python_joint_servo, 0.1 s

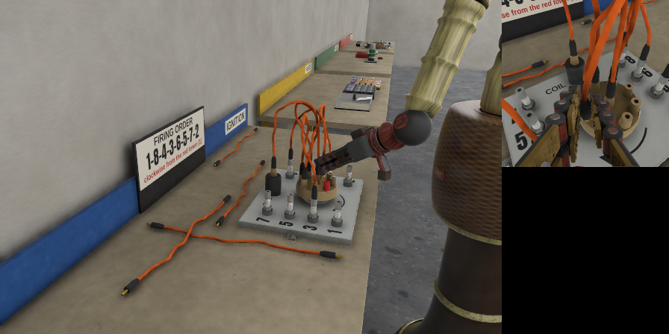R joints -33 2 85 67 -79 57 149, 560 78 160, 53 -63 -56, -76 -65 1, 13. Torso joints 397. Base. Camera 787 1130 572, -2 -93 -37, -100 2 1
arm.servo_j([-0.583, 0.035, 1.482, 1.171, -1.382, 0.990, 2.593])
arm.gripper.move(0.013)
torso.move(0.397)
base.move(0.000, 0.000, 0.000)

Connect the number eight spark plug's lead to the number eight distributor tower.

arm.servo_j([-0.533, 0.049, 1.491, 1.151, -1.429, 0.966, 2.594])
arm.gripper.move(0.000)
